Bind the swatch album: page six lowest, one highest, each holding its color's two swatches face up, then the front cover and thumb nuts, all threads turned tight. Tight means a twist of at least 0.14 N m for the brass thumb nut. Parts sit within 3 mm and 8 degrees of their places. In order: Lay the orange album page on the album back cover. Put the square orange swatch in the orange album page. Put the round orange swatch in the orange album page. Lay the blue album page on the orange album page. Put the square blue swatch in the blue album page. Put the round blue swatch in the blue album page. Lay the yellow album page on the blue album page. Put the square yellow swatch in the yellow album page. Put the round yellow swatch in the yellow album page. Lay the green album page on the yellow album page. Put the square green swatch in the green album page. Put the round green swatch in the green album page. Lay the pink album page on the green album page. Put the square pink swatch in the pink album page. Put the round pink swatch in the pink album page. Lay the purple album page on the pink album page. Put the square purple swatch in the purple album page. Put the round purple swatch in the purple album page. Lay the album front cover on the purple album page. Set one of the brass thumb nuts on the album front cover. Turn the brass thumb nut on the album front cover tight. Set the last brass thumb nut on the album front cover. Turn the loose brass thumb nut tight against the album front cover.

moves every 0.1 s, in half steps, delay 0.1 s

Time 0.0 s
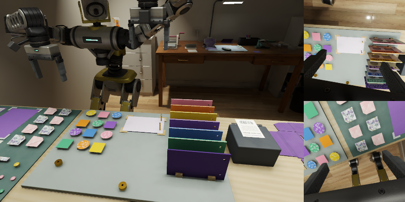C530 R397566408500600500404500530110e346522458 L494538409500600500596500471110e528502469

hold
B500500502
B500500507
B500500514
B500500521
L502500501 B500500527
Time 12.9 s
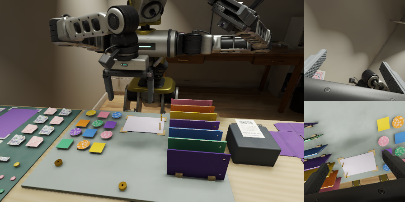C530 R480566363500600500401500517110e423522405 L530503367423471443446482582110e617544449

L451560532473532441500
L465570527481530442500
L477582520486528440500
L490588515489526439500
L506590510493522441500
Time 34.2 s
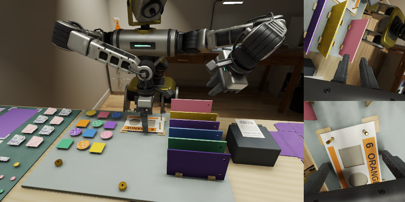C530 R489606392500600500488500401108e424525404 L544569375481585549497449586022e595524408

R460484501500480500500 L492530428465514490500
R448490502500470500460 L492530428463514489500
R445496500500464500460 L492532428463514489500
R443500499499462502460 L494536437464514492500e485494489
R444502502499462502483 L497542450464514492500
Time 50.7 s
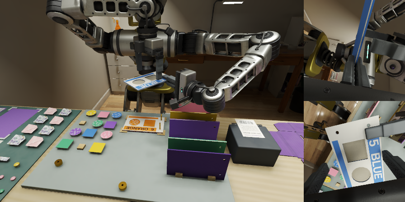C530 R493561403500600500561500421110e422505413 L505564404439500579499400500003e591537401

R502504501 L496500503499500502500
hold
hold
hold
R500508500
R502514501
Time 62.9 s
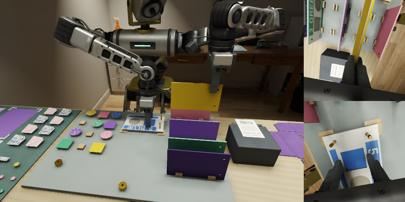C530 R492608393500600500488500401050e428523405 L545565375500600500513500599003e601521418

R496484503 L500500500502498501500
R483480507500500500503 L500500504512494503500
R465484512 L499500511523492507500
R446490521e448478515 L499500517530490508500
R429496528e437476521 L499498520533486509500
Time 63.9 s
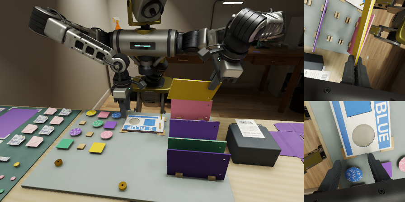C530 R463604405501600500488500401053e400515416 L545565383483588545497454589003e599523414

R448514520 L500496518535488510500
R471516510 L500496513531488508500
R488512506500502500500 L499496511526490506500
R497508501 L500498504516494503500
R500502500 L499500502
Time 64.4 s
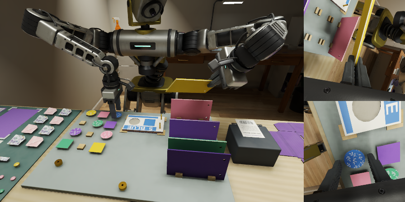C530 R456608408501600500487500401053e394517419 L545564386472572564493432573003e599526412

hold
hold
R500506500
R500510500
R500510500
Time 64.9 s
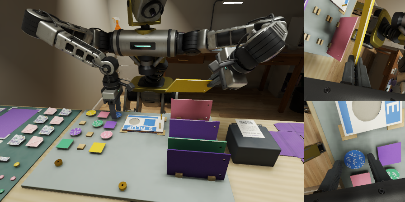C530 R456609408500600500487500401053e394517418 L545564386472572564493432573003e599526412

R500506500
hold
hold
R500500500500498500482
hold
hold
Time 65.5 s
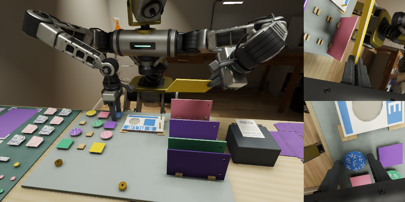C530 R456609408500600500488500401043e394518418 L545564386472572564493432573003e599526412

hold
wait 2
R500492500
R504482497
R519480489
R538482476
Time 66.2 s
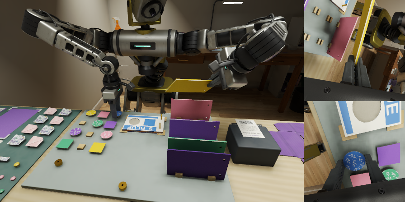C530 R457606407501600500488500401043e395516418 L545564386472572564493432573003e599526412

R563490461e562496468
R578500453
R573508457
R556514467
R532514480
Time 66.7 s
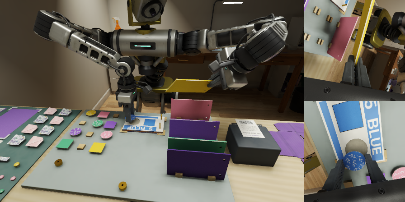C530 R475607396500600500488500401043e412519409 L545564386472572564493432573003e599526412

R512512493
hold
R500502500
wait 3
R500500500500500500510
R500500500500500500507
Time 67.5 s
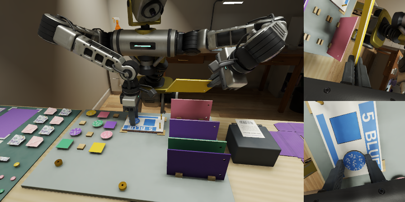C530 R477609395500600500488500401052e413520408 L545564386472572564493432573003e599526412

hold
hold
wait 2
R500486500 L499500502512494503500
R500468500500498500540 L496500505525490508500
R500442500500490500540e493468514 L493500505531488510500
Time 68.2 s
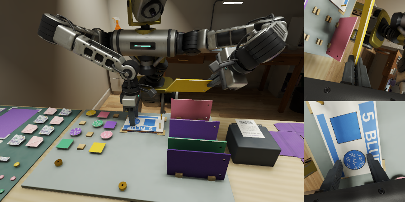C530 R477605395501600500488500401066e413519409 L544564387467565569492426566003e598527411

R500420504500480500540e488458521 L488500507531488508500
R500406504499470502520e484460524 L485500508530488508500
R500402504502464501500e484466524 L482498509529488509500
R500400504502462501500 L475498510529488509500
R500400504500462500500 L466500515530488508500
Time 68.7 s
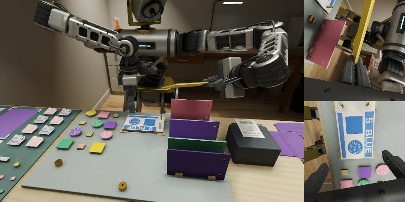C530 R477583396500600500513500401110e409509415 L540563389456542579492410544003e597531409

R502402505500462500500 L447500523530488508500e494508490
R507408508500462500500 L427498532529488509500e492506489
R533426514500462500500 L411498537529488509500e489510486
R558452519500462500500 L403498540530488508500e486514482
R567488521499468502500 L407500538530488508500e482516478
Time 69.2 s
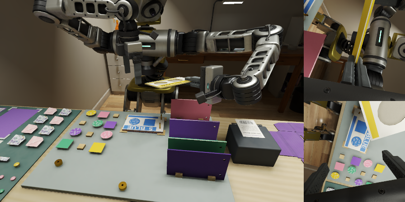C530 R484558400500600500551500414110e413502417 L519563398444513582497401513003e594534405

R563516521500476500500 L417504534527488508500e484518482
R542524514500486500500 L439506526517492506500e484510483
R522520504 L461504517e486506487
R508512502 L480502508
R502504501 L495502502
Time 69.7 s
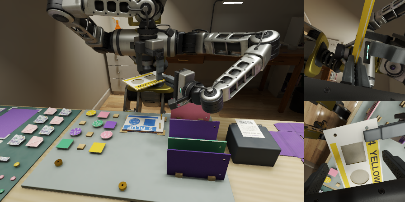C530 R494562403500600500561500421110e423503414 L504564404439499579500400499003e591536401

hold
hold
hold
R499508502
R499516502501500498500
R500516500
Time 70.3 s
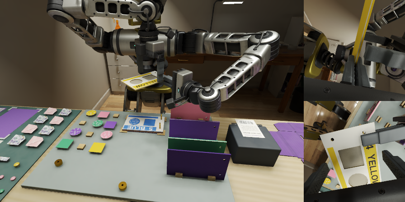C530 R494564403500600500561500421110e422504414 L504564404439500579500400500003e591536401

R500510500
hold
hold
R500500500500500500476
hold
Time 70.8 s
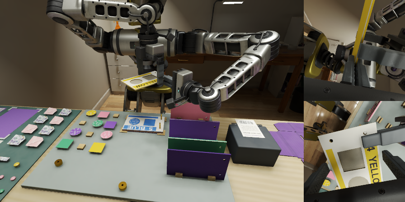C530 R494565403501600500561500421099e422505413 L504564404439500579500400500003e591536401

hold
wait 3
L500500500500500500519
hold
hold
hold
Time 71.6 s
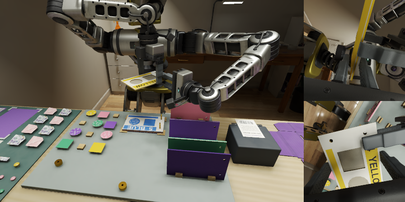C530 R494565403501600500561500421099e422505413 L504564404439500579500400500022e591536401

R498500504 L514500480
R495500506 L541500446
R490510502500506500500 L554500442496500498500
R486528491500516500500 L551498467488504497500
R483546481500526500500e490510497 L547496485480508495500
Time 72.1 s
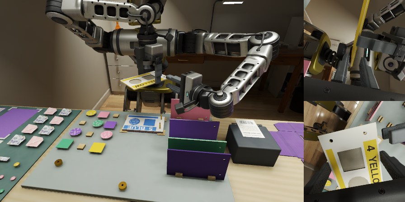C530 R492568403501600500556500417099e420505413 L514564395440504580499400504022e591537402

R478560472500534500500e491514496 L547498489473512492500e506474510
R478568467500536500500e491522491 L549500490467514491500
R482572469500538500500e495526487 L549500490465514490500
R493572472500538500500e510526485 L550500488465514490500
R512572479500538500500 L551500487465514490500
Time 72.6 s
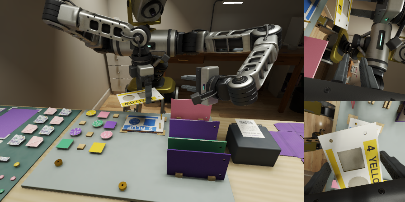C530 R487585396501600500528500404099e419511410 L526564392450530581493405531022e594530405

R521568484499538502500 L551500487465516490500
R520558490499538502500 L549498486465514490500
R513542495498536499500 L546498487467514491500
R505526498498530499500 L544500488467516491500
R500512500500520500500 L536500490469512492500
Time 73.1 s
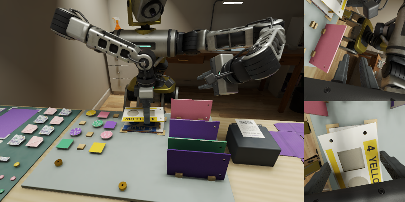C530 R491601392500600500491500400099e426517407 L541564387466562570492424564022e597527410

L524500492477510493500
L514502493485506495500
R500500500
L500500500
hold
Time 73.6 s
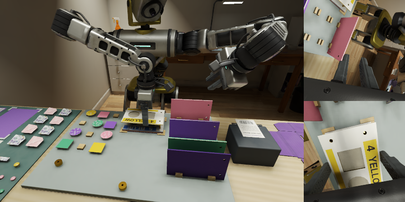C530 R491601392500600500487500401099e426517407 L545564386472572563493433573022e599526412

hold
R500506500
R500512500e503500499
R500518500501500498500e505504498
R500522500
R500524500
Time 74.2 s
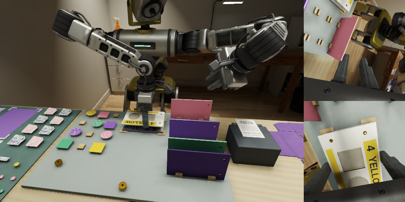C530 R491606393501600500487500401099e427518406 L545564386472572563493432573022e599526412

R500520500
R500516500
R500510500
R500504500
hold
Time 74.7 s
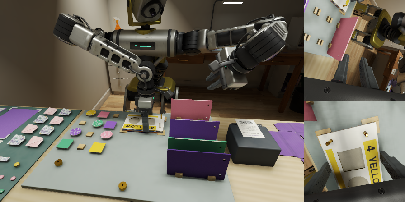C530 R491609393501600500487500401099e428520405 L545564386472572563493432573022e599526412

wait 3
R500500500500500500510
R500500500500500500509
hold
hold
R500494500 L500504487494504499500
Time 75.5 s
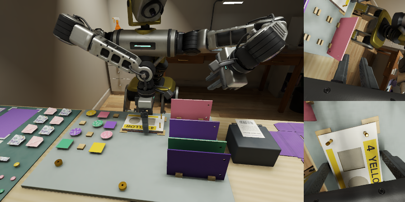C530 R491609393501600500487500401108e428520405 L545564386472572563493433574022e599526412

R500486500 L498512463483508494500e481484484
R492482494 L494522439473510492500e472480475
R477482483 L491526421469512492500e463484467
R458486467 L490530409467514491500e456488461
R439492451 L490530404465514490500e455490463
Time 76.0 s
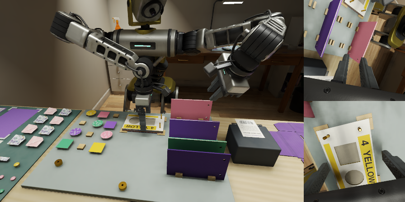C530 R484604387501600500487500401108e423519406 L543570366484588544498455589022e590522404

R427498443500500500460 L490530404462514491500
R424502441500500500460 L490530404462514491500
R425500440499500502460 L491534412465514490500
R425500440499500502475e463508509 L492540428465514490500
R426500441e467508509 L497540450465512490500
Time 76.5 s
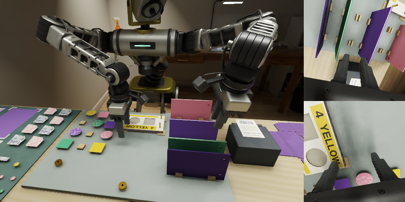C530 R463604371500600500487500401052e409522409 L540580343496599514508487599022e580522397

R426498441e470514508 L500534471469510492500
R432504448e475516506 L502522487478508496500
R443512457
R461516470
R481516484 L500500500498500499500
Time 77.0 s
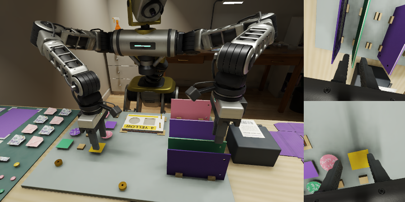C530 R448607359500600500487500401052e403527410 L540584341500600500513500599022e583523398

R496510494
R501504498
hold
hold
hold
R502504501 L500514500
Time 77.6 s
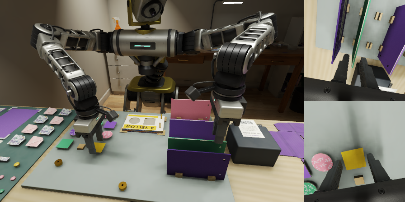C530 R448608359500600500487500401052e403528410 L540584341500600500513500599022e583523399

R500510500 L500526500
R500510500 L500534500
R500506500 L499536502
L499530502e497504496
L500520500
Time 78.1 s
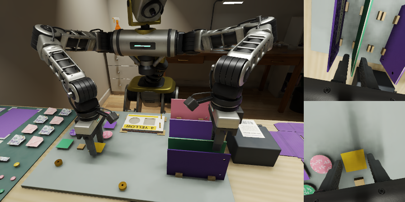C530 R448609359500600500487500401052e403529409 L540592341500600500513500599022e583525398

L500508500
hold
hold
R500500500500500500484 L500500500500500500478
hold
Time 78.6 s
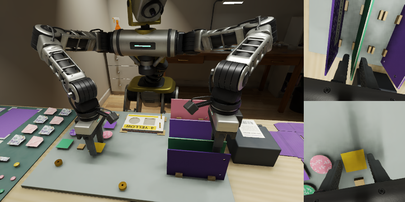C530 R448609359500600500487500401043e403529409 L540593341500600500513500599003e583525398

hold
hold
R500500500500500500492
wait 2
R500492500 L501486498
R501482503 L501470498
R514476513 L498446499
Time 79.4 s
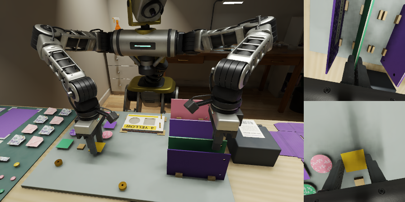C530 R448607360500600500487500401043e403528410 L540589341500600500513500599003e583524398

R533476524 L498426499
R554486541e519478498 L500412500
R571496556e529478494 L500412500
R577500561e535480492 L500428500
R577502561e540486490 L502450501
